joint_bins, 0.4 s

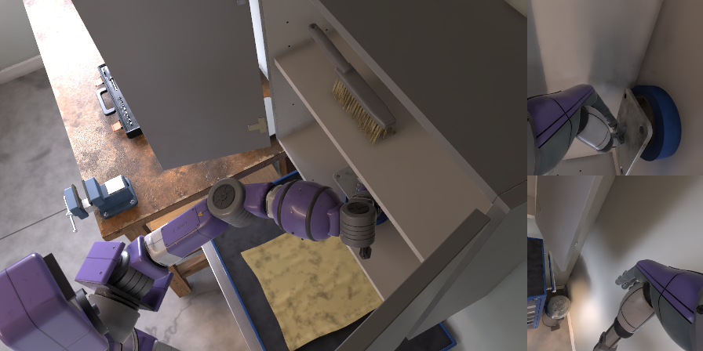R joints 8 138 66 88 120 -97 42, 362 -193 210, 0 0 -100, 100 0 0, 96, tips 15 -12 123, 21 106 124, 4 106 125, -13 107 122. L joints 141 43 -108 54 46 -105 21, 525 532 58, -48 54 -69, -71 -70 -5, 0, tips 15 -37 124, 16 -54 126, 7 -45 63, -10 -43 56. Torso joints 482. Camera 562 -25 1009, -24 46 -85, 94 31 -10

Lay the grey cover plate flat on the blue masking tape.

128 128 128 128 128 128 128 255 128 128 128 128 128 128 128 128 128 128 128 128 123 125 128 133 132 136 131 1 128 128 128 128 128 128 128 128 128 128 128 128 128
